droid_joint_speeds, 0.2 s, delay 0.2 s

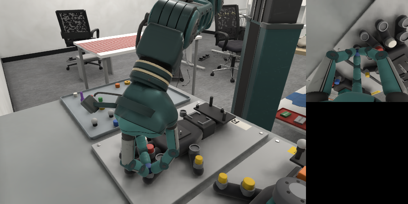R joints -75 47 43 -14 -52 -158, 259 574 57, 0 0 -100, -54 -84 0, 8, tips 0 -11 152, 11 7 152, -10 6 152. Torso joints 717. Base. Camera 211 845 332, 12 -88 -47, -99 -12 -3

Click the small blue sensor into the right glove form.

[0.00, 0.00, -0.04, -0.01, 0.04, 0.01, 0.93, 0.000, 0.036, -0.028, -0.040, -0.023, -0.045, 0.038, -0.023, -0.043, 0.000, 0.000, 0.000, 0.00]
